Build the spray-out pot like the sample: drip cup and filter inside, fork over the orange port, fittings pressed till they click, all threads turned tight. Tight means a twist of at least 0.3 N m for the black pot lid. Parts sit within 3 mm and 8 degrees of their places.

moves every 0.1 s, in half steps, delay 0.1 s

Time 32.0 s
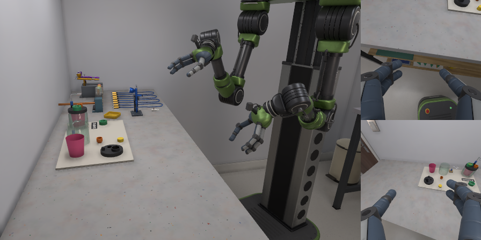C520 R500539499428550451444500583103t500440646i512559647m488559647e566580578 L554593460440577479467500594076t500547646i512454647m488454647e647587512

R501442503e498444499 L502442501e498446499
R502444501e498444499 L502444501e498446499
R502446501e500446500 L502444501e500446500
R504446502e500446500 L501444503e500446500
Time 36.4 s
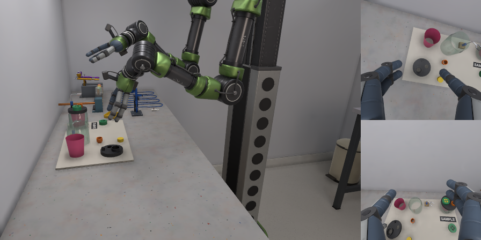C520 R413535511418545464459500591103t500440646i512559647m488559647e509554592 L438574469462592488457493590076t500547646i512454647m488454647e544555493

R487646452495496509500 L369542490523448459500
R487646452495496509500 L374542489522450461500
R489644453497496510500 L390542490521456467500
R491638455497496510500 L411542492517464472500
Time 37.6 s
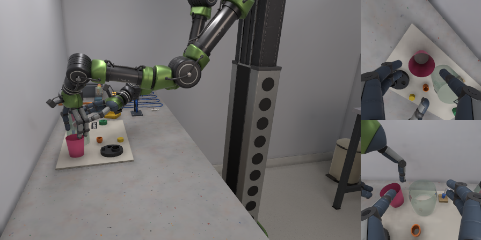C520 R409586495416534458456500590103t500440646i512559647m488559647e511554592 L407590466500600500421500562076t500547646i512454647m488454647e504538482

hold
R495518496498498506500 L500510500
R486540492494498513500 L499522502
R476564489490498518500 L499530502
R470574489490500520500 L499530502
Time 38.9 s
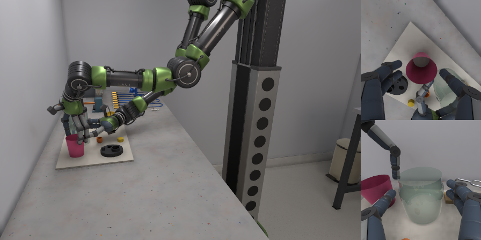C520 R402602492412517456455499589103t500440646i512559647m488559647e499550582 L407596466500600500421500562076t500547646i512454647m488454647e504538482

Rt500505500i500495500m500495500 Lt500496500i500505500m500505500
hold
R501498502t500505500i500495500m500495500 Lt500496500i500505500m500505500
Rt500505500i500495500m500495500 Lt500495500i500505500m500505500
Rt500505500i500495500m500495500 Lt500495500i500505500m500505500
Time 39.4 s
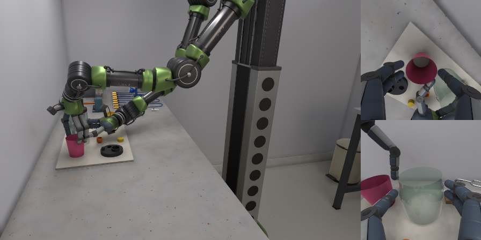C520 R402602492412517456455499589093t500444646i512555646m488555646e499549582 L407596466500600500421500562068t500543646i512459647m488459647e504538482

Rt500505500i500495500m500495500 Lt500495500i500505500m500505500
Rt500505500i500495500m500495500 Lt500495500i500505500m500505500
Rt500505500i500495500m500495500 Lt500495500i500505500m500505500
Rt500505500i500495500m500495500 Lt500500499i500505500m500501500
Rt500501500i500499500m500499500 Lt500498500i500502500m500502500
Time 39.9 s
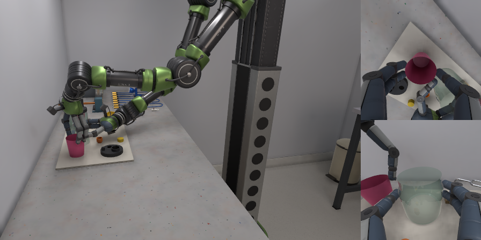C520 R402602492412517456455499589082t500450645i512549646m488549646e499549582 L407596466500600500421500562057t500538646i512464647m488464647e504538482

Rt500505500i500496500m500497500 Lt500494499i500503499m500504499
Rt500508500i500494500m500494500 Lt500489499i500505499m500506499
Rt500510500i500492500m500493500 Li500506499m500506499
Li500507499m500507499
Rt500510500i500491500m500491500 L501482502i500508499m500508499
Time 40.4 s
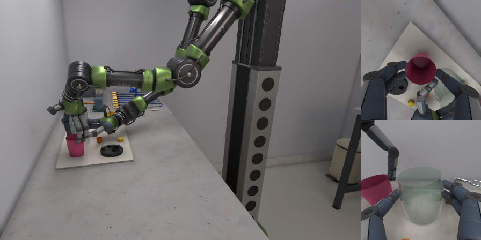C520 R402602492412517456455499589079t500452645i512549646m488548646e499549582 L407596466500600500421500562055t500537646i512465647m488464647e504538482

L501458502
R502500501 L500422508
R502502501 L496390520500504500500
L489378545502510501500
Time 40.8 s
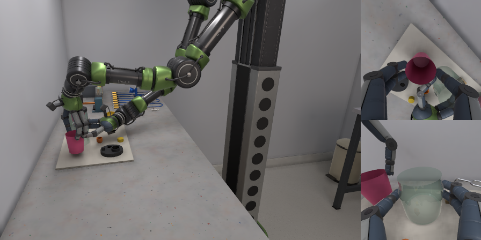C520 R402602492412517456455500589079t500452645i512549646m488548646e499549582 L407591466500600500421500562054t500536646i512465647m488465647e504538482

R503504503 L480388580502518501500
L473420609500526500500
L467456628500530500500
L472502613500526500500
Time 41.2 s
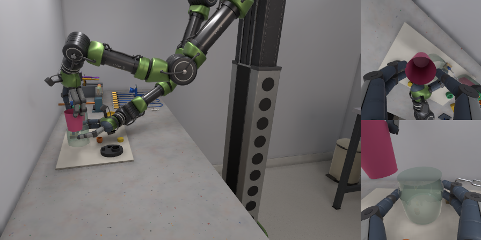C520 R402603491412517456455499589079t500452645i512549646m488548646e499549582 L404573476499600500427500568054t500536646i512465647m488465647e500535485

L481544576502518501500
L493572536
L499578510
L501570502
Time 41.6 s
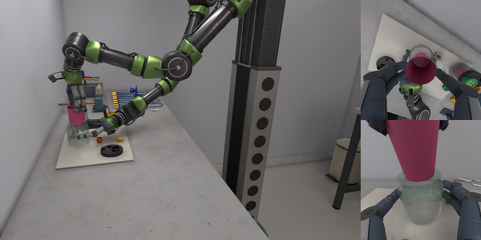C520 R402603492412517456455500589079t500452645i512548646m488548646e499549581 L400577491500600500436500577054t500536646i512465647m488465647e497534490

L502558501500500500500
L502540501
L502522501
hold
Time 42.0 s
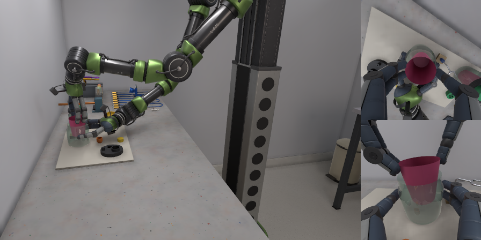C520 R402603491412517456455499589079t500452645i512548646m488548646e499549582 L400587491500600501436500577054t500536646i512465647m488465647e497534490

hold
hold
hold
Rt500514499i500488500m500488500 L501496502t500496499i500504499m500504499
Rt500517499i500486500m500486500 L501494502t500501500i500501500m500501500
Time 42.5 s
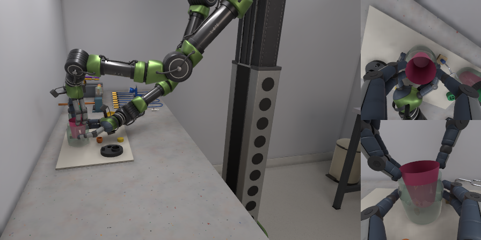C520 R402603491412517456455499589079t500452645i512548646m488548646e499549582 L400588491500600501436499577054t500537646i512465647m488465647e497534490

Ri500485500 L501492502t500502500i500498500m500498500
L504488499t500502500i500497500m500497500
L521466492500506500500t500503500i500496500m500496500
R503500503 L544446480500512500500t500507500i500492500m500492500
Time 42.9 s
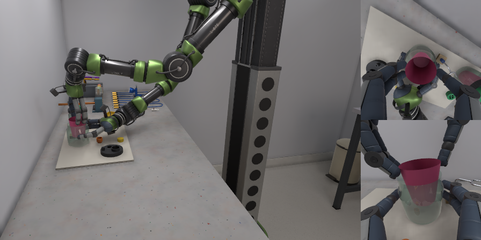C520 R402603491412517456455499589078t500453645i512548647m488547647e499549582 L400587491500600500436500577059t500539646i512463647m488463647e497534490

R503488505 L576452464500520500500t500515500i500484500m500485500
R507476511 L603480450500526500500t500518500i500481500m500481500
R515474526500502500500 L620508442500530500500
R525476541500506500500 L624526442500530500500
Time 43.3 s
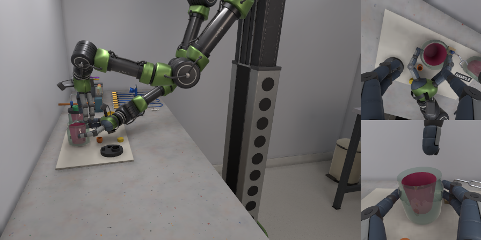C520 R402601492412518456455499589078t500453645i512548647m488547647e500550583 L412581485499600501445499584090t500555646i512447647m488447647e504539489

R532488560500508500500 L614550447499526498500
R529492571500510500500 L599570455499518498500
R522496578499510502500 L575582466
R515498580499510502500 L556580475
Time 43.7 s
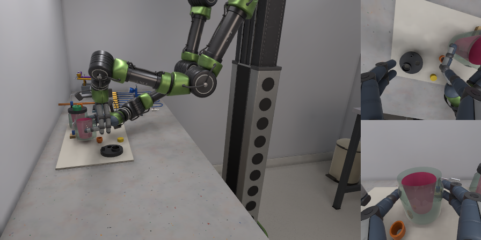C520 R406599502410518460459499591078t500453645i512548647m488547647e508553591 L430590476500600500457500590099t500559646i512443647m488442647e518547487

R514500577499510502500 L539568482500502500500
R512502571500508500500 L529552488
R510508555500506500500 L519532493
R507514538500504500500
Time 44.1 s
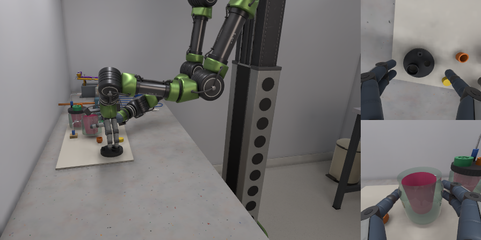C520 R408600514408518464464499593078t500453645i512548647m488547647e516555598 L437601473500600501458499591100t500559646i512443647m488442647e525550487

R504516520
R503518509
hold
R502504501
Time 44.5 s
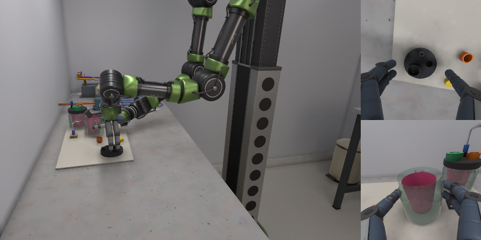C520 R409602518408518466465499594078t500453645i512548647m488547647e518556600 L437602473500600500458500591100t500559646i512443647m488442647e526550487

R502502501500502500500
hold
L502500501
hold
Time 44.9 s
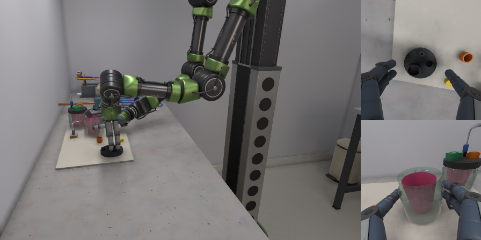C520 R409603518407517466466499594078t500453645i512548647m488547647e517555599 L438602473500600500458500591100t500559646i512443647m488442647e526550487

hold
Rt500523497i500481498m500482498 L501510502t500495500i500505500m500505500
R504502501t500524497i500480498m500481498 L501520502
L501532502i500505500m500505500
Rm500480498 L502536501t500495500i500505500m500505500
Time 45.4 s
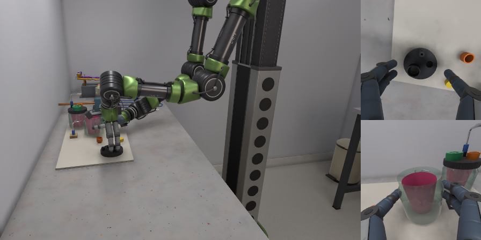C520 R409603517407517466466499594077t500453645i512548647m488547647e517555599 L438603473500600500458500591093t500556646i512446647m488445647e526550487

L502532501t500495500i500505500m500505500
L502526501t500495500i500505500m500505500
Lt500495500i500505500m500505500
Lt500495500i500505500m500505500
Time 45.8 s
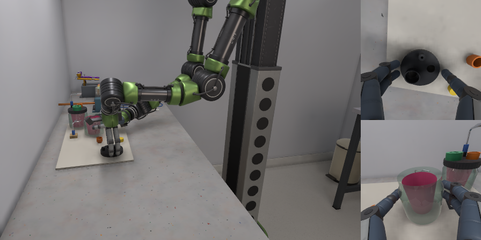C520 R409603517407517466466499594077t500453645i512548647m488547647e517555599 L438609473500600500458500591083t500551646i512451647m488450647e526550487

Lt500495500i500501500m500505500
Lt500499500i500501500m500501500
Lt500491500i500507500m500506500
L501496502t500482498i500514499m500513499
L499474502t500476497i500519499m500518499
L496446505500496500500m500518499
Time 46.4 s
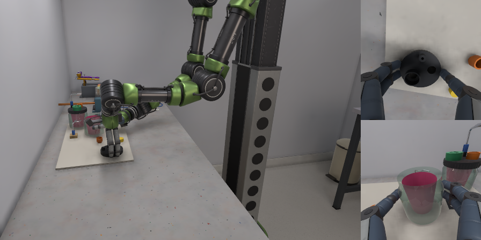C520 R409603517407517466466499594077t500453645i512548647m488547647e517555599 L438610473500600500458500591076t500546645i512453646m488454646e526550488

L485412521500488500500t500476496i500521498m500520498
L473392542500478500500
L453396573500464500500m500520498
L436414600500450500500t500477497
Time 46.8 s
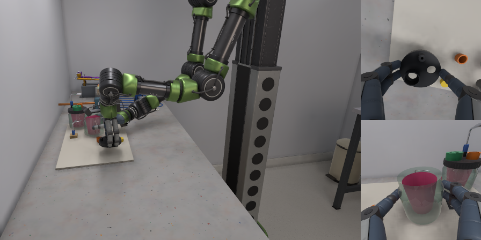C520 R409603517407517466466499594077t500453645i512548647m488547647e517555599 L435598476500600500453500588074t500545645i512454646m488454646e525550488

L423438617500440500500
L416454627500434500500
L415464629500434500500
L417468628501434502500
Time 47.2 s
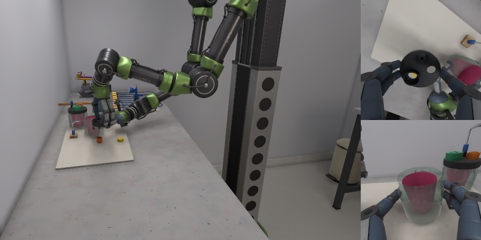C520 R409603517407517466466499594077t500453645i512548647m488547647e517555599 L424587493501600500429501570074t500545645i512454646m488454646e520548494

L425478615501440502500
L436490600501450502500
L456512568501466502500
L475528541499480502500
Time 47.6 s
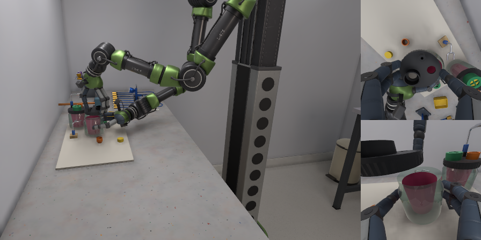C520 R409603518407517466466499594077t500453645i512548647m488547647e517555599 L411583512501600500409501541074t500545645i512454646m488454646e511544501

L491530516
hold
hold
hold
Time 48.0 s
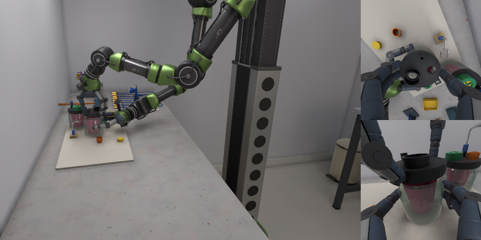C520 R409603518407517466466499594077t500453645i512548647m488547647e517556599 L407587517500600500406500533074t500545645i512454646m488454646e509543504

hold
hold
L502502499
L501508498
L501512498
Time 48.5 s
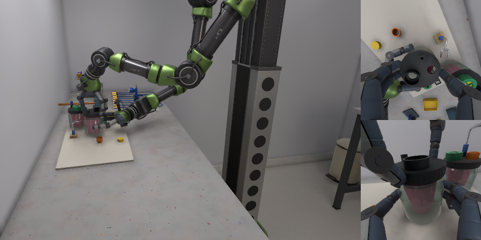C520 R409603518407517466466499594077t500453645i512548647m488547647e517556599 L407587517500600500406500533074t500545645i512454646m488454646e509543504

L500512500
L500508500
hold
hold
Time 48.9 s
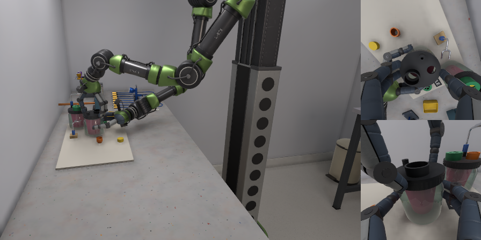C520 R409603518407517466466499594077t500453645i512548647m488547647e517556599 L407590517500600500406500533074t500545645i512454646m488454646e509543504

L502500499
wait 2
R502502501500496500500 L502500501500520500500
R501502502500492500500 L502500501500542500500
R501502502500488500500 L502500501501576498500
R501502502500486500500 L502500501502600499500
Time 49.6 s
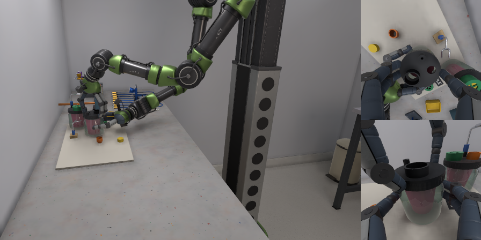C520 R409603518408517465464499593077t500453645i512548647m488547646e517555599 L407590517500600500409500541074t500545645i512454646m488454646e509543503

R501502502500484500500 L504500501502618499500
R501502502500484500500 L502500501502620501500
R501502502501486498500 L502500501502602501500
R501502502501488498500 L502500501502576501500
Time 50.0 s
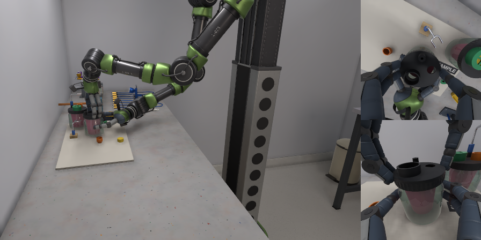C520 R409603518411517458457499590077t500453645i512548646m488547646e516555599 L407590517500600500448501585074t500545645i512454646m488454646e502539501

R502502501501490498500 L502500501502556501500
R502502501500492500500 L504500501500546500500
R504502501500492500500 L504500499500544500500
R504502501500492500500 L502500499501546498500
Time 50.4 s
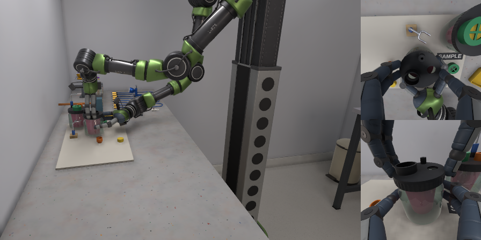C520 R409603518413517454453500588077t500453645i512548646m488547646e516555599 L407590517500600500484500599074t500545645i512454646m488454646e497534499

R502502501500488500500 L502500499501568498500
R502502501500486500500 L502500499500590500500
R502502501501486498500 L504500501500588500500
R504502501501488498500 L504498501500572500500
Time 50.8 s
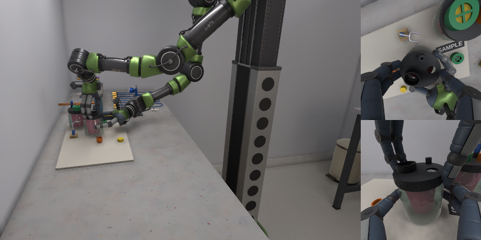C520 R409603518415517449449499586077t500453645i512548646m488547646e515555599 L407590517500600500520500598074t500545645i512454646m488454646e490528500

R504502501 L504498501501554498500
R502502501500492500500 L504498501500546500500
R502502501500492500500 L504500501500542500500
L504500501500542500500
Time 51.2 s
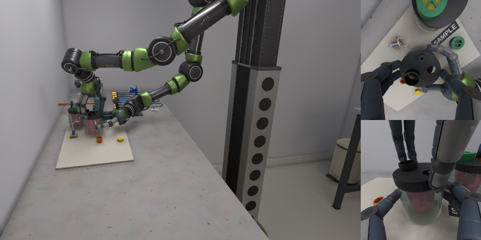C520 R409603518418517446445500583077t500453645i512548646m488547646e514555599 L407590517500600500554500584074t500545645i512454646m488454646e483521501

R502502501500494500500 L502498501500536500500
R502502501500494500500 L502500501500530500500
L502500501500524500500
R502502499501494498500 L504498499500522500500
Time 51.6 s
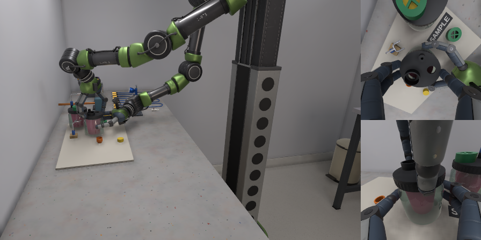C520 R409603518419517443442499582077t500453645i512548646m488547646e513555599 L407590517500600500570500571074t500545645i512454646m488454646e480516502

R502502499 L504498499500520500500
R502502499501494498500 L504500499500520500500
hold
hold
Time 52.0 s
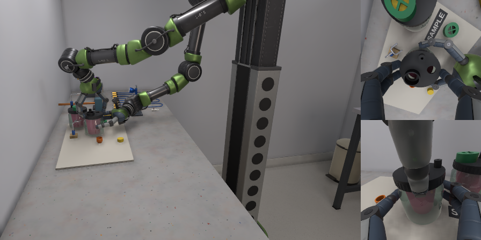C520 R409603518421517442441500581077t500453645i512548646m488547646e513555599 L407590517500600500579500562074t500545645i512454646m488454646e477512503

R502502499500498500500
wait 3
Rt500512500i500490500m500490500 Lt500488500i500511500m500510500
R502500499t500501500i500500501m500500501 L502500501500498500500t500499500i500500501m500500501
R502498499t500498500i500501500m500501500 L502500501500480500500t500501500i500498500m500498500
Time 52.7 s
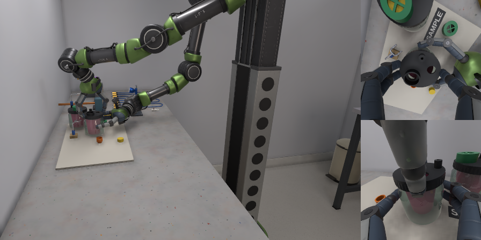C520 R409603518421517441440500580078t500453645i512548646m488547646e512555599 L407590517500600500580500560074t500545645i512454646m488454646e477511503

Rt500497500i500502500m500502500 L502500499498456499500t500502500i500497500m500497500
R502498499500502500500t500496500i500503500m500503500 L502500499500424500500t500503500i500497500m500497500
R503498497500506500500t500496500i500503500m500503500 L503498497500396500500t500506500i500495500m500495500
R503498497500512500500i500503500m500503500 L502498499500380500500t500506500i500497500m500497500
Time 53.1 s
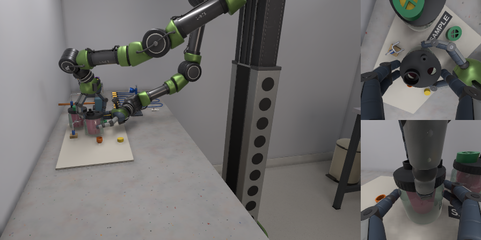C520 R409603518421517441440500580084t500450645i512551647m488550647e512555599 L407590517501600499567500574081t500549645i512451647m488451647e480516502

R503498497500516500500t500498500i500501500m500501500 L504496499500372500500t500505500
R503498497500518500500i500499500 L504496501502370501500t500501500
R505498497500520500500i500499500 L504498501501370502500
R504498499500522500500 L504498501501370502500
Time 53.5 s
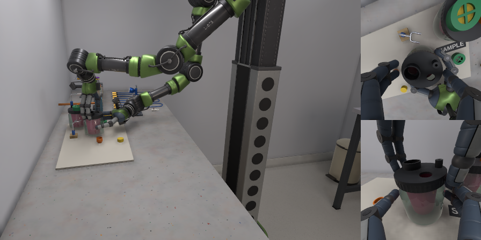C520 R409602518417518447446500584089t500447645i512553647m488553647e514555599 L407590517501600499503501600089t500554645i512448647m488448647e493531500

R505498497500522500500 L504498501501370502500
R502498499499520502500 L502498501502370501500
R502500499500518500500 L501498502501372502500
R502500499500516500500 L499498502501390502500
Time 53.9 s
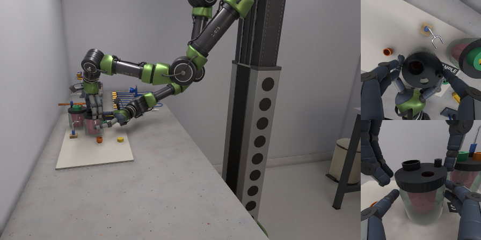C520 R409602518411517458457500590088t500447645i512553647m488553647e517555600 L407590517501600500434501575088t500554645i512448647m488448647e505540501

R502500499500514500500 L501498504499414502500
R502500499500510500500 L501498502499446502500
hold
hold
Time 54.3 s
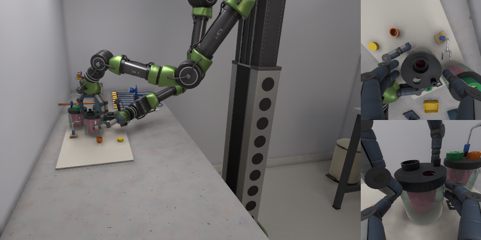C520 R409603518408517465465500594088t500447645i512553647m488553647e517556599 L407590517500600500405500531088t500554645i512448647m488448647e509543504

R502498499
L502498501
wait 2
Rt500505500i500496500m500496500 Lt500495500i500504500m500504500
Ri500495500m500495500 Lt500494500i500505500
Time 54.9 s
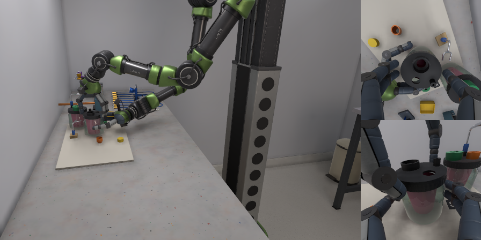C520 R409603518408518466466500594088t500447645i512553647m488553647e517556599 L407590517500600500404500527088t500554645i512448647m488448647e510543504

Rt500506500i500495500 Lt500494500m500505500
Rt500505500i500501500m500501500 Lt500494500i500505500m500505500
Rt500501500i500501500 Lt500499500i500505500m500505500
Rt500508500i500493500m500493500 Li500500499m500500499
Rt500517499i500485500m500485500 Lt500491500i500505500m500506500
Rt500524497i500480499m500480499 Lt500481499i500512500m500512500
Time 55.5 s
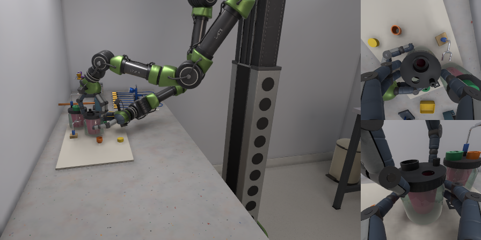C520 R409603518408518466466500594081t500453645i512550647m488551647e517556599 L407590517500600500404500527078t500549645i512453647m488453647e510543504

R502498501 L502498499500504500500t500474497i500518499m500518499
Rt500525497i500481499m500481499 L502498499500522500500i500518499m500518499
L502500499500544500500t500475496i500519498m500520498
R502498501500496500500 L504500499500578500500
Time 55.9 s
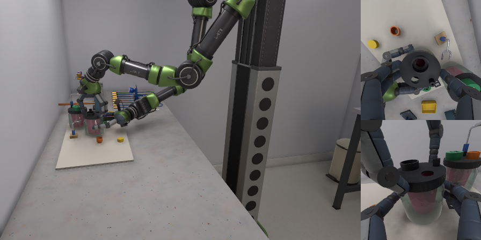C520 R409603518408518466466500594077t500454645i512548647m488549647e517556599 L407590517500600500406500533075t500545645i512454647m488454647e510543504

R502498501500492500500 L504500499501604498500
R499498502500488500500 L504500499500622500500
R499498504500486500500 L502500499502630501500
R499498504500484500500 L502500501502634501500
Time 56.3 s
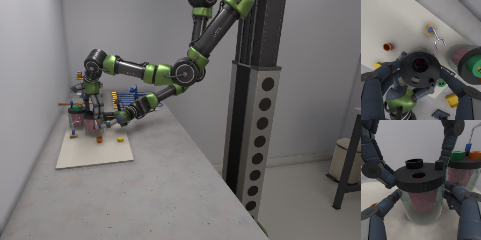C520 R409603517409518462461500592077t500454645i512548647m488549647e517556599 L407590517500600499438501578074t500545645i512454647m488454647e505541501

R499498504500482500500 L502500499502634499500
R499498504500480500500 L504500499501634498500
R501498504500480500500 L504500499501634498500
R501498504500480500500 L504498499501634498500
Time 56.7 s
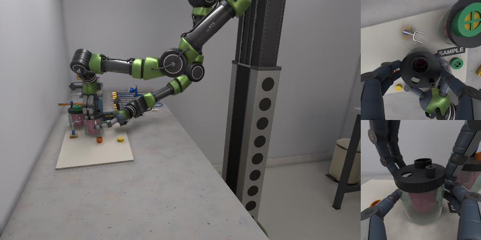C520 R409603518413518453452500588077t500454645i512548647m488549647e516555599 L407590517500600499508501600074t500546645i512454646m488454646e494532500

R501498502500482500500 L504498499501632498500
R501498502500484500500 L506498500501614498500
R503498503500486500500 L506498500501590498500
L507498498501556498500
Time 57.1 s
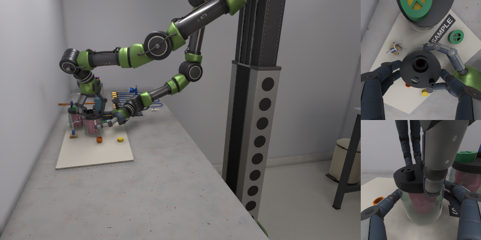C520 R408603518418518445444500583077t500455645i512548647m488549647e514555599 L407591517500600500570500571074t500546645i512454646m488454646e480517502

hold
L507498498
hold
hold
